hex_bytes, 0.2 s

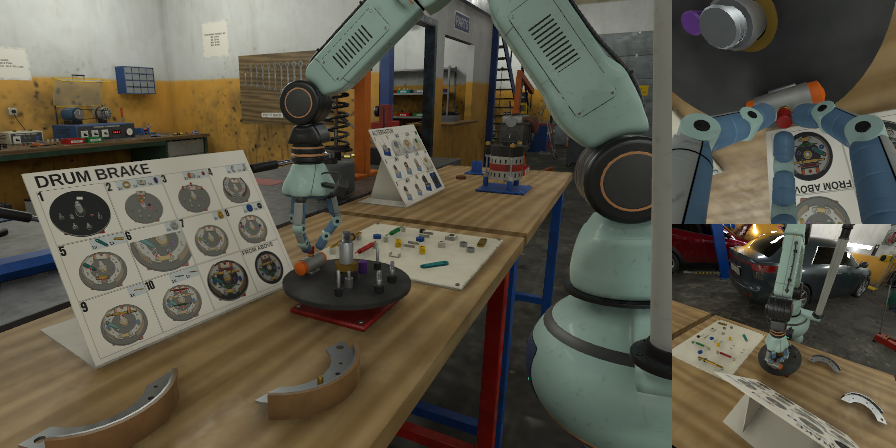R -49 253 839, 0 100 0, -99 1 -16, 17, tips 0 -17 146, 14 9 146, -15 8 146. Base. Camera 355, 0 25 97, 100 1 0

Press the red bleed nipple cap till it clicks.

8047FA7DE800800800DF680080080080C7FE801800800800800800800
